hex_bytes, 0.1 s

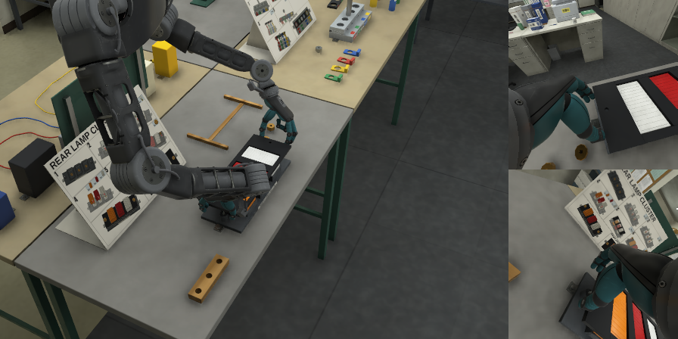R -106 1209 1164, 1 97 24, -93 -8 35, 70, tips 18 5 125, 24 90 126, 7 90 125, -10 40 65. L 60 1206 1487, -25 91 -32, -92 -13 37, 70, tips 12 -5 124, 22 -90 125, 7 -90 125, -10 -40 65. Base. Camera 1280, 0 67 74, 100 0 0

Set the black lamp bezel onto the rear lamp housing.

80080080080080080041780080080080080080080080080080080080080080080080080080042B800800800800800800800800800800800800800800800
